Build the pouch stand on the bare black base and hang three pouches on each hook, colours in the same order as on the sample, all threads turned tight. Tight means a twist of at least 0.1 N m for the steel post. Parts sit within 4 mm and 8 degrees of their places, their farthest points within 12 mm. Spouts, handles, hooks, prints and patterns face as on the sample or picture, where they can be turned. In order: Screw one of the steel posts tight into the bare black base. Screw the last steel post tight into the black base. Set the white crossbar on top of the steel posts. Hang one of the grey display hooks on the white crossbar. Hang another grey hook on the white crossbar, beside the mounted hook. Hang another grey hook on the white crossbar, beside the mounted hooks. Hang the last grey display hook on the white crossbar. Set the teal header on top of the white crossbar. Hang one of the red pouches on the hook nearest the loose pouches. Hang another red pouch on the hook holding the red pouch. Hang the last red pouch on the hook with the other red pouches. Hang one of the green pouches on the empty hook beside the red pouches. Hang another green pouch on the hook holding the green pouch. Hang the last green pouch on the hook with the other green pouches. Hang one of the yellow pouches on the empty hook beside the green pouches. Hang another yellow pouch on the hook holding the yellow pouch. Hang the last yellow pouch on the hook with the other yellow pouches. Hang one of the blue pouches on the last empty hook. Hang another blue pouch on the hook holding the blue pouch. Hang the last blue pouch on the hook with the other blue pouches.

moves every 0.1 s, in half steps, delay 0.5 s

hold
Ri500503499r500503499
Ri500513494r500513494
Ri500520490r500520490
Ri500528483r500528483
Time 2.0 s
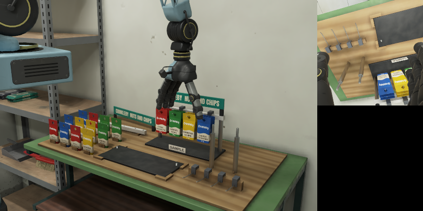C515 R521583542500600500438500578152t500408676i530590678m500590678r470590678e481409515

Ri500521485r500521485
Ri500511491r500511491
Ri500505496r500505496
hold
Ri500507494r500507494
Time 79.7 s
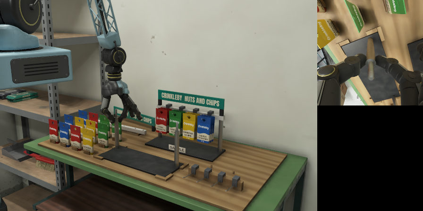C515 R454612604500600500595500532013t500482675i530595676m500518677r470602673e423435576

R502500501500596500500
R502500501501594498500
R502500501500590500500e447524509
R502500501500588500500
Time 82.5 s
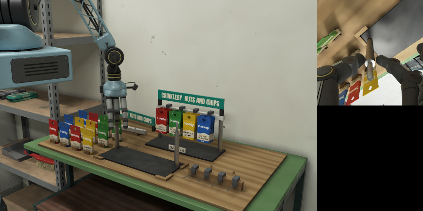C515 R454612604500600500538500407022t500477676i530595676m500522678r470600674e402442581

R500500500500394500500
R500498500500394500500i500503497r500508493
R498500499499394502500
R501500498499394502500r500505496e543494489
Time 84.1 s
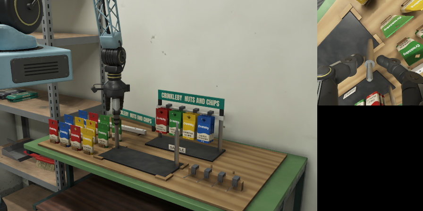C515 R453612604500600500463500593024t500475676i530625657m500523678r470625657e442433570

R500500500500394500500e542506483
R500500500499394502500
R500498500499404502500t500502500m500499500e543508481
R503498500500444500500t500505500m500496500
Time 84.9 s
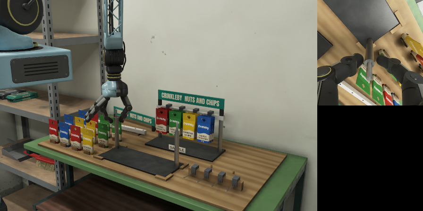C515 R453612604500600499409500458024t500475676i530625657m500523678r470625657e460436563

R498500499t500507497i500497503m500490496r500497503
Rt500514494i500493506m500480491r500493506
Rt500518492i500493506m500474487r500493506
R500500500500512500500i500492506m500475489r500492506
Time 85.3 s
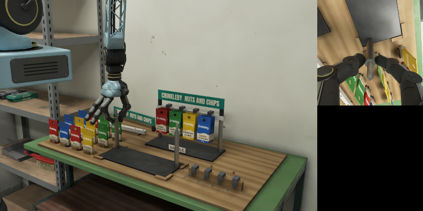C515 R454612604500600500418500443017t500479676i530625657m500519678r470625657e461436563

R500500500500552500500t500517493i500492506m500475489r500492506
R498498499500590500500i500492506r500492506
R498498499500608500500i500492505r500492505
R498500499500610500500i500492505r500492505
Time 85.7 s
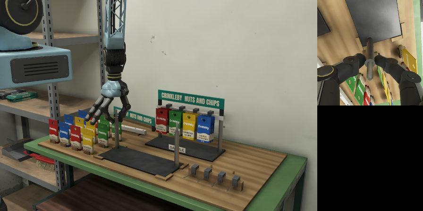C515 R454612604500600500418500443013t500480675i530620661m500517677r470621661e461436563

R498500499500610500500i500492505m500476489r500492505
R498500499500610500500i500492505r500492505
R498500499498610499500i500492504r500493504
R497500500498610499500
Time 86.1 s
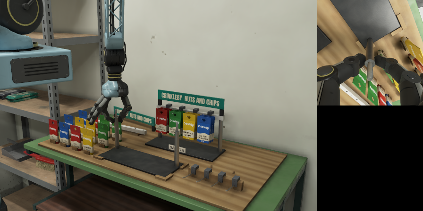C515 R454612604500600500401500486013t500480675i530611668m500516677r470612667e454434565

R497500500500610500500
R497500500500610500500i500497501
R497500500500610500500
R497500500500610500500
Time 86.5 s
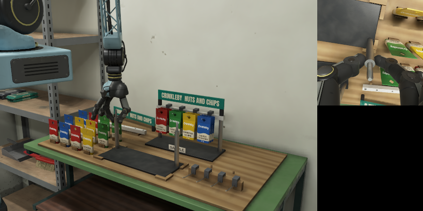C515 R454612604500600500423500564013t500481675i530602673m500516677r470602673e446434569

R497500500500610500500
R497500500500610500500e447504516
R498500503500610500500
R498500503500610500500
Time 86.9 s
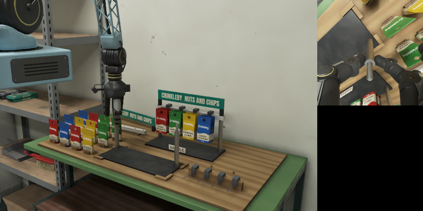C515 R454612604500600500496500600013t500480675i530596676m500516677r470599675e438434572

R499500502500610500500
R498500503500604500500
R498500503500582500500
R498500503500558500500
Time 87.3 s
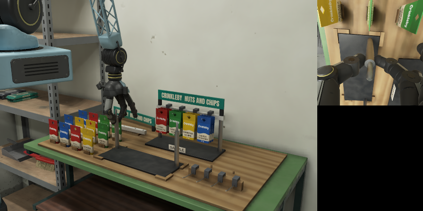C515 R454612604500600500571500570013t500481675i530595676m500516677r470599675e428435575

R500500503500548500500
R500500500500496500500
hold
R501500498
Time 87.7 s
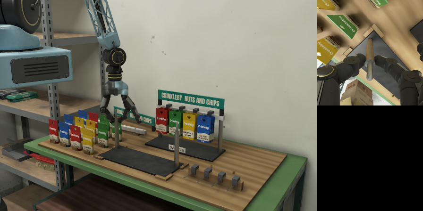C515 R454612604500600500600500499013t500481675i530595676m500517677r470599675e418437578

hold
hold
hold
R500500500500502500500t500524489m500465481r500499500
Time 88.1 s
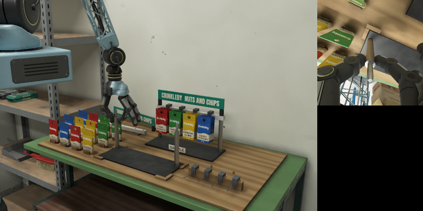C515 R454612604500600500599500484013t500481675i530595676m500517677r470599675e417437578

Rt500526488m500462479
R500500500500504500500r500499500
R501500498500508500500r500497501
R501500498500514500500
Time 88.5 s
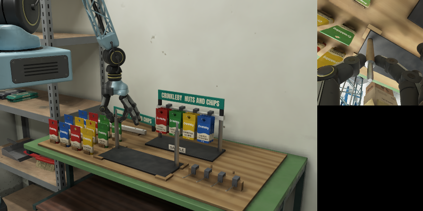C515 R454612604500600500599500485013t500481675i530595676m500517677r470599675e417437578

R501500498500516500500t500526487
R501500498500516500500
R501500498500518500500
R500500500500494500500
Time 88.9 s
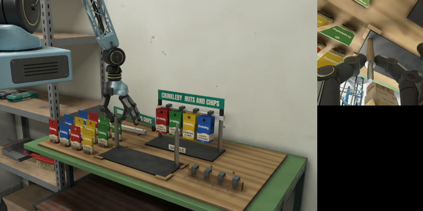C515 R454612604500600500598500482012t500482675i530595676m500517677r470597675e416437578

hold
hold
hold
hold
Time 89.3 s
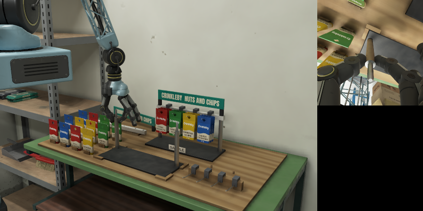C515 R454612604500600500595500470012t500482675i530595676m500517677r470595676e415438579

Rt500513494m500479491
Rt500499500m500499500
Rm500501500
hold
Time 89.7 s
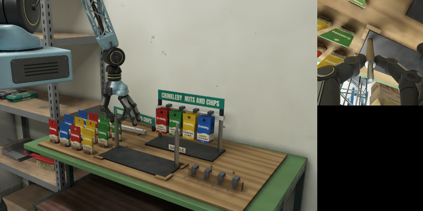C515 R454612604501600500597500477012t500482675i530595676m500517677r470595676e416437578

R501500498t500500499
Rt500499500m500500499
Rt500495500i500502499m500504500r500502499
Rt500494500i500515492m500506500r500515492
Rt500494501i500517491r500520489
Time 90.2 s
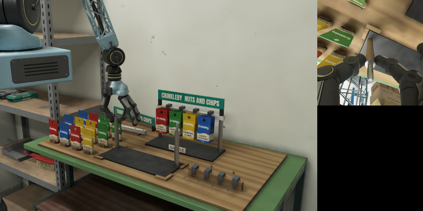C515 R454612604500600500597500476017t500479675i530595676m500519678r470595676e416437578

Rt500497501i500516490m500503501r500520488
Ri500515489r500515489
Ri500513490r500510492
hold
Ri500505496r500505496
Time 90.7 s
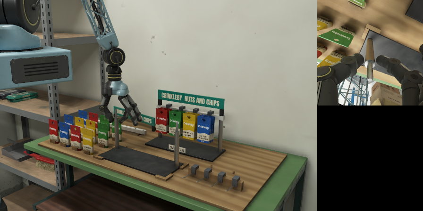C515 R454612604500600500597500476028t500474675i530609669m500524677r470611668e416437578

hold
hold
R500476500r500502498
R500454500
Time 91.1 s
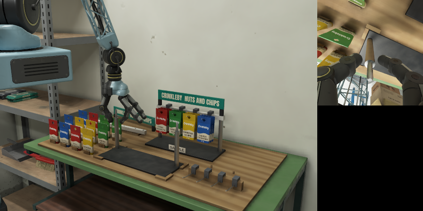C515 R454612604500600500597500476029t500473676i530623659m500525678r470622660e416437578

R498442499
R500444500
R502448501
R502454501
R498470499
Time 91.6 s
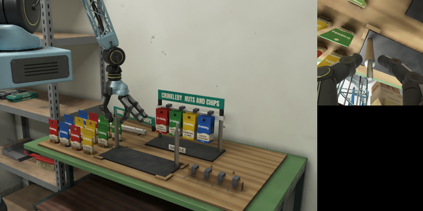C515 R454609604500600500597500476029t500473676i530625657m500525678r470623659e414434576

hold
hold
hold
hold
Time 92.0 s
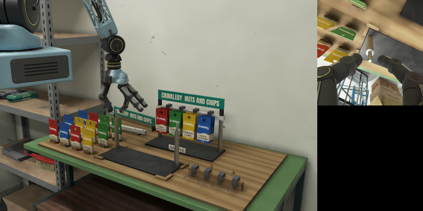C515 R454597604500600500597500476029t500473676i530625657m500525678r470623659e409426572

Rt500491504i500495504m500509503r500498502
Rt500469507i500485512m500529506r500487510
Rt500449504i500474517m500551503r500475516
Rt500445497i500473516m500550498r500477514
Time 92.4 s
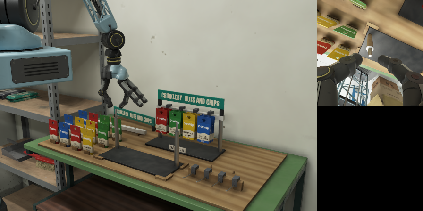C515 R454595604500600500597500476029t500473676i530625657m500525678r470623659e409425571

Rt500462494i500480511m500533495r500487507
Rt500478494m500519495r500498500
Rt500489496i500495502
Rt500494497m500505498r500505496
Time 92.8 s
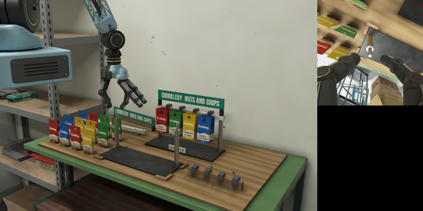C515 R454595604500600500597500476064t500456682i530616664m500543684r470614666e408425571

R499500504t500500499i500497500m500500499r500499498
R501506526500490500500t500505499i500495499m500496499r500496497
R501514550500478500500t500508500i500492500m500492500r500492498
R501520567500470500500t500510500i500491500m500491500r500492498
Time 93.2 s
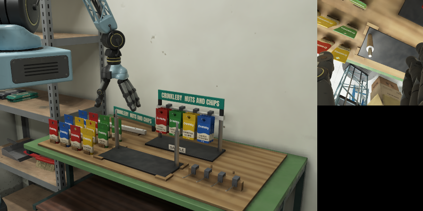C515 R454595604500600500597500476152t500409677i530591678m500589679r470590680e408425571

R500522576501466498500t500510499i500490500m500490500r500492499
R500524579501464498500t500509499i500490499m500490499r500491499e493546527
R500522579501464498500t500507499i500490499m500490499r500491499
R500522579501464498500t500506500i500490500m500490500r500490500
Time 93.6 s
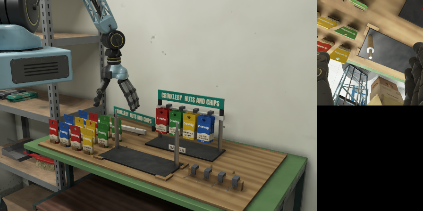C515 R454596610500600500599500484149t500413677i530584678m500585678r470584679e408428573

R500522579503464500500t500506500i500490500m500489500r500490500
R501522577503464500500t500507500i500489500m500489500r500489500
R501522577503464500500t500508500i500488500m500488500r500489500
R499522578501464498500t500509500i500488500m500489500r500488500
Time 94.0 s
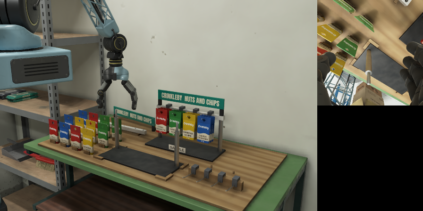C515 R454601625501600500600499507127t500423676i530573678m500573678r470574678e407438579

R499524578501464498500t500509499i500488500m500489500r500488500
R498526575502464501500t500509500i500489500m500489500r500488500
R498530572502464501500t500510500i500489500m500488500r500489500
R494536567503464500500t500511500i500489500m500488500r500489500
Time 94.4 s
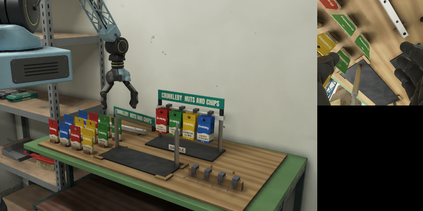C515 R454606644501600501593498537104t500431676i530558678m500558678r470559678e409448584

R489544561503466500500t500511500i500488500m500488500r500488500
R482556549503466500500t500510500i500488500m500488500r500488500e506574516
R479566537503466500500t500510500i500495500m500495500r500490500
R481570523503474500500t500511500i500495500m500495500r500495500
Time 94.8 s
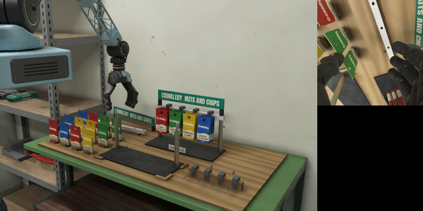C515 R454611659501600501581499558084t500440676i530546678m500547678r470547678e413462588

R488562513503484500500t500512500i500497500m500497500r500497500
R494538505t500512500
Rt500503499i500498500m500498500r500497500
Rt500511497i500493499m500493499r500493499
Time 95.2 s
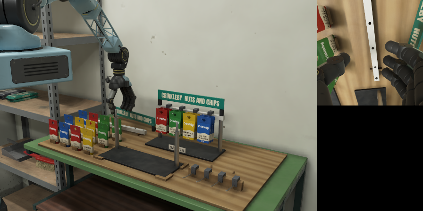C515 R451622671501600501563498578058t500452676i530532678m500532678r470533678e414478592

Rt500503500i500499500m500499500r500501500
R501502498t500502500i500499500m500499500r500501500
R501516498t500501501i500503500m500503500r500503500
R500530497
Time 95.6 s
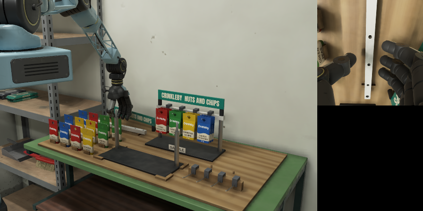C515 R448633674501600502554498584041t500465676i530529678m500529678r470528678e415486593

R500534497i500502500m500502500r500501500
R500530500
R501528498
R501524498
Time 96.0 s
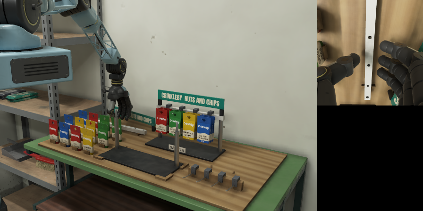C515 R448633674501600503555497584035t500468675i530526678m500526678r470527678e415487593

R501516498
hold
hold
Rt500501500i500499500m500499500r500499500
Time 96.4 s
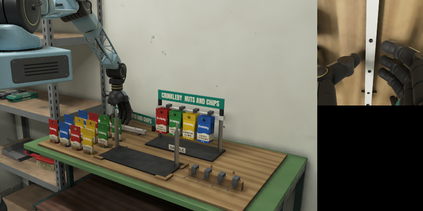C515 R448640674501600502555497584036t500469676i530528678m500528678r470528678e416493593

Rt500504500i500496500m500496500r500496500
hold
Rt500504500i500496500m500496500r500496500
Rt500504500i500496500m500496500r500496500
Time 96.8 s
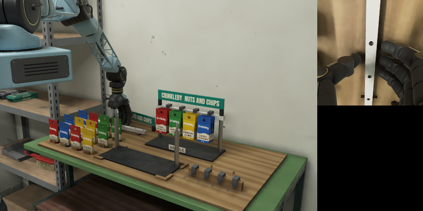C515 R448643673501600502555497584036t500470676i530528678m500528678r470528678e417495593

Rt500504500i500496500m500496500r500496500
Rt500504500i500496500m500496500r500496500
Rt500504500i500496500m500496500r500496500
Rt500504500i500496500m500496500r500496500
Rt500504500i500496500m500496500r500496500
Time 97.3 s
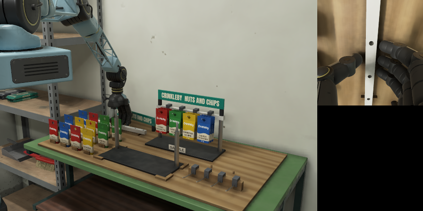C515 R448643673501600503555497584027t500474676i530524678m500524678r470524678e417495593

Rt500499500i500496500m500496500r500501500
R500500500t500503499i500499500m500499500r500499500
Rt500510496i500496498m500496498r500495498
Rt500518493i500494497m500493497r500491497
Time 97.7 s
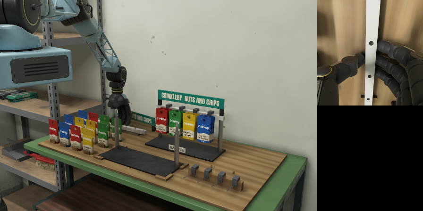C515 R448643673501600503555497584018t500478675i530519678m500519678r470519678e417495593

Rt500519492i500492497m500491497r500491497
Rm500491497r500491497
Rt500517493i500491497
Rr500490497
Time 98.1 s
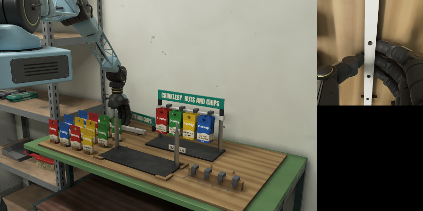C515 R448643674501600503555497584016t500479676i530517678m500518678r470518678e417495593

hold
R501494498
R501472496500498500500
R500448490
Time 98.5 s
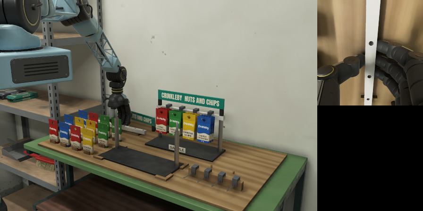C515 R448643674501600503555497584014t500481675i530517677m500518678r470518678e416495593

R503434468
R507432441
R509430428500502500500
R509428423e493392478
R512430420
R516434418
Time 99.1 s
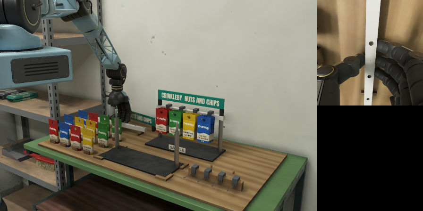C515 R449635672501600503554497584014t500481675i530517677m500518678r470518678e416484592

R526440415497502500500
R534446414
R540456413
R547464413
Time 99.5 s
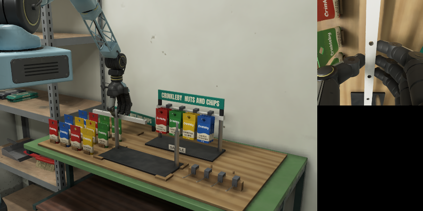C515 R450621656502600504554496584014t500481675i530517677m500518678r470518678e416460587

R554470413497502500500
R558474416
R558478416
R558478416
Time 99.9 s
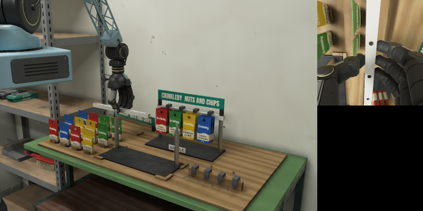C515 R456608638502600504555496583014t500481675i530517677m500518678r470518678e422442580

R559476414
R557476413500502500500
R556476415e545466458
R556476417e542470459
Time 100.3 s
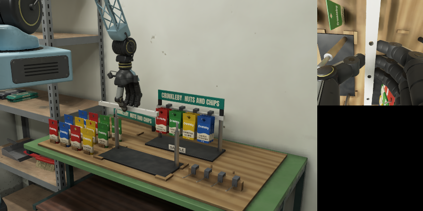C515 R469602617502600503556496583014t500481675i530517677m500517678r470518678e434431571

R549480427497502500500e541474460
R539484442
R523490467
hold
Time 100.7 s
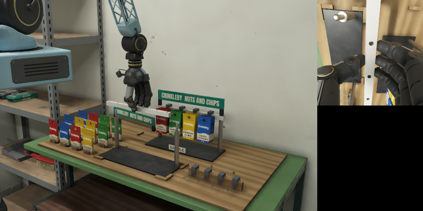C515 R480597601502600503556496582014t500481675i530517677m500517678r470518678e445423562

hold
hold
R494500488501500498500
R489502477
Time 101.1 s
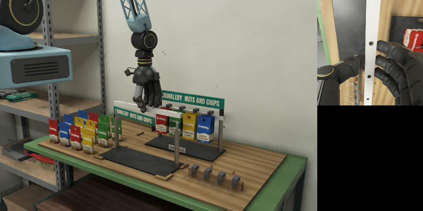C515 R490593587502600503557497582014t500481675i530517677m500517678r470518678e453419554

R486504475503502500500
R487504481
R492508487
R496512492
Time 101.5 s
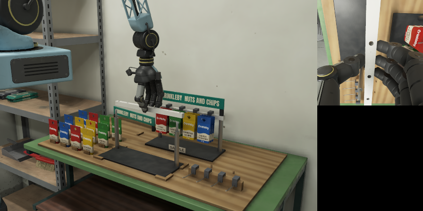C515 R489593586502600503557497582014t500481675i530517677m500517678r470518678e453418554

hold
hold
hold
R500498500501500498500
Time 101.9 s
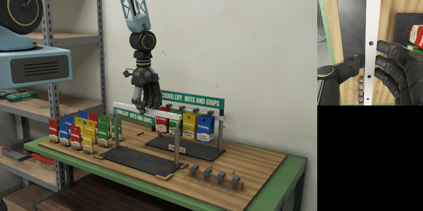C515 R487594582502600504558495582014t500481675i530517677m500517678r470518678e455418552

R500500500
hold
hold
R500504500
